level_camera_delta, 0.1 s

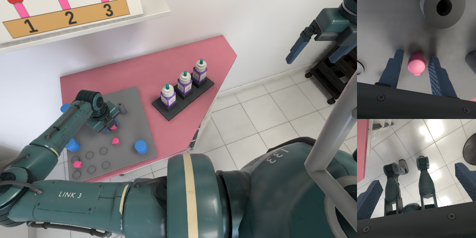R 362 348 352, 0 100 0, 100 0 4, 110. L -270 681 291, 1 100 0, 61 0 79, 38. Base. Camera 705, 1 90 44, 100 -1 0

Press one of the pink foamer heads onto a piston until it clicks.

R500500500 L500500500500500500500 B500500500
